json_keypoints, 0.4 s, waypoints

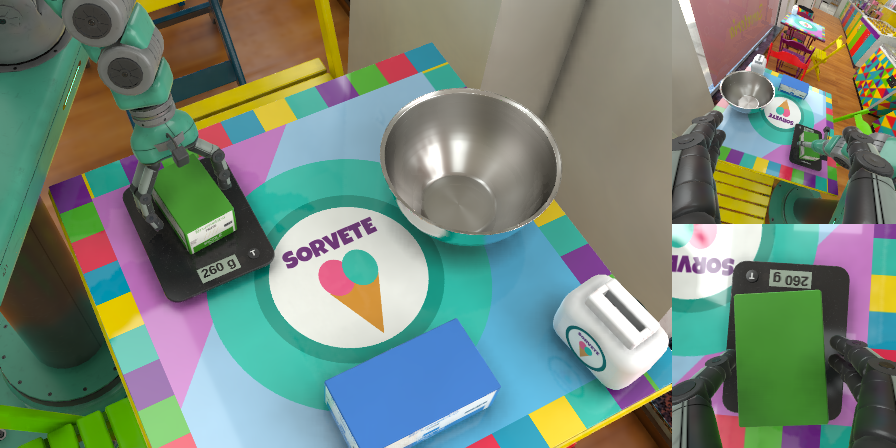R 378 -49 818, 23 -28 -93, -77 -64 0, 100, tips 0 -59 146, 12 58 147, -12 58 147. L 455 220 1194, 48 -69 -55, -70 -68 24, 126, tips 0 75 145, 12 -74 147, -12 -74 147. Camera 647 -685 1817, -4 53 -85, 99 10 1
{"right": {"points": [350.0, -15.5, 930.0, 423.6, -10.1, 818.0, 332.0, -86.9, 817.9], "thumb": [0.0, -58.8, 145.5], "index": [11.5, 57.8, 146.6], "middle": [-11.5, 57.9, 146.7]}, "left": {"points": [397.8, 303.0, 1260.0, 404.1, 171.1, 1211.9, 505.9, 269.8, 1176.6], "thumb": [0.0, 75.1, 145.4], "index": [11.5, -74.1, 146.5], "middle": [-11.5, -74.1, 146.5]}}

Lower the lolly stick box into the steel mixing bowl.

{"right": {"points": [344.3, -9.6, 923.4, 413.0, -18.6, 815.1, 342.3, -78.0, 814.5], "thumb": [0.0, -52.0, 145.5], "index": [11.5, 37.6, 146.6], "middle": [-11.5, 37.8, 146.7]}, "left": {"points": [397.8, 303.0, 1260.0, 404.1, 171.1, 1212.0, 505.9, 269.8, 1176.7]}}
